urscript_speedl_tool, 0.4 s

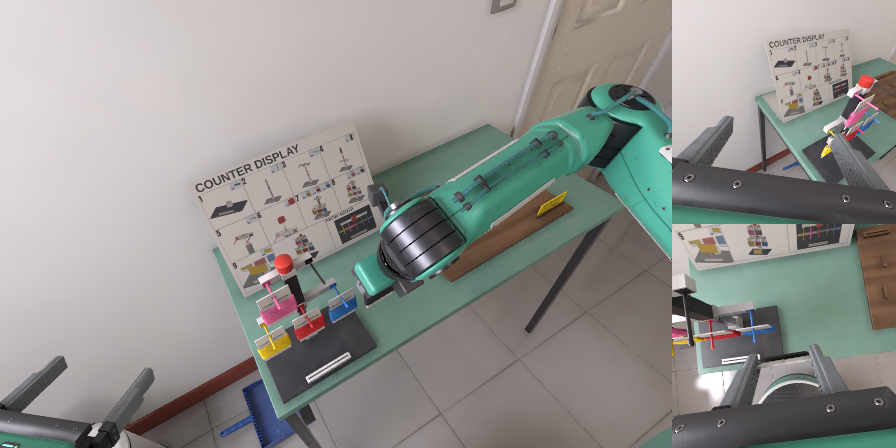R 18 498 327, -21 91 36, 86 0 51, 55. L -342 415 154, 8 40 91, 99 9 -13, 110. Base. Camera 1515, -8 74 67, 99 11 0

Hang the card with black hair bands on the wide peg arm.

speedl(in_tool([0.012, -0.181, -0.032, 0.00, 0.01, -0.01]), a=5) # right
rq_move(145) # right
speedl(in_tool([0.000, 0.000, -0.001, 0.00, 0.00, 0.00]), a=5) # left
rq_move(0) # left
set_base([0.000, 0.000, 0.000])
